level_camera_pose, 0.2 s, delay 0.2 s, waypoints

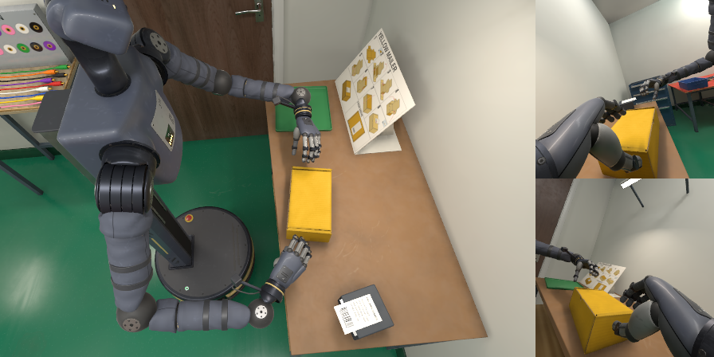R 36 923 315, 22 60 77, 57 -72 39, 35, tips 15 21 125, 21 72 126, 4 71 125, -13 72 122, -27 73 109. L 77 911 635, -19 72 -67, -37 58 72, 79, tips 15 0 124, 21 -94 125, 4 -94 125, -13 -95 121, -27 -95 106. Base. Camera 1901, -3 86 51, 100 4 0
R509731329522560577557428539035t500500500i500500500m500500500r500500500l500500500 L519728409481572433463558572079t500500500i500500500m500500500r500500500l500500500 B500500500

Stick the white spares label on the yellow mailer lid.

R514733299550568554563429531030t500503500i500498500m500498500r500498500l500499500 L527724410482595474489524596079r500501500
